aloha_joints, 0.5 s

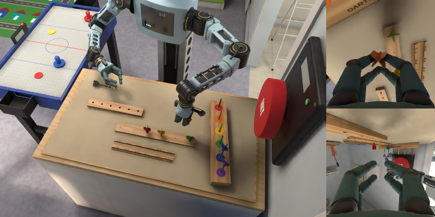R joints 7 45 -25 117 -76 38 30, 452 -51 120, 33 92 -19, -94 34 0, 15, tips 18 -16 131, 19 16 131, -19 16 131, -19 -16 131. L joints 96 63 -96 90 92 -89 -153, 505 355 118, 0 0 -100, 100 0 0, 0, tips 18 6 130, 19 -10 131, -19 -4 130, -19 5 130. Torso joints 643. Base. Camera 1136 592 1142, -51 -28 -81, -48 88 0
[1.672, 1.102, -1.678, 1.578, 1.614, -1.551, -2.671, 0.00, 0.018, 0.006, 0.130, 0.019, -0.010, 0.131, -0.019, -0.004, 0.130, -0.019, 0.005, 0.130, 0.130, 0.786, -0.442, 2.046, -1.324, 0.672, 0.518, 0.14, 0.018, -0.016, 0.131, 0.019, 0.016, 0.131, -0.019, 0.016, 0.131, -0.019, -0.016, 0.131, 0.643, 0.000, 0.000, 0.000]

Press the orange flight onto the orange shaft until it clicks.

[1.663, 1.142, -1.642, 1.565, 1.608, -1.582, -1.977, 0.00, 0.018, -0.025, 0.107, 0.019, 0.036, 0.088, -0.019, 0.038, 0.087, -0.019, -0.036, 0.090, 0.130, 0.786, -0.442, 2.046, -1.324, 0.672, 0.518, 0.14, 0.018, -0.016, 0.131, 0.019, 0.016, 0.131, -0.019, 0.016, 0.132, -0.019, -0.016, 0.131, 0.643, 0.000, 0.000, 0.001]
